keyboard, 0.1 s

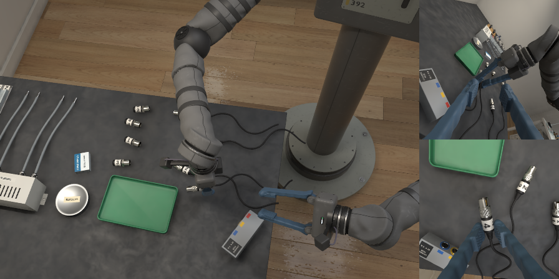R -83 1088 390, -1 100 -1, -12 0 99, 17. L 67 981 303, -91 26 31, 6 -68 73, 40. Camera 1167, -6 90 44, 100 7 0

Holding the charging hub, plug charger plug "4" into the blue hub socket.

R> r8 s1 q7 j1 x17 L> a2 w1
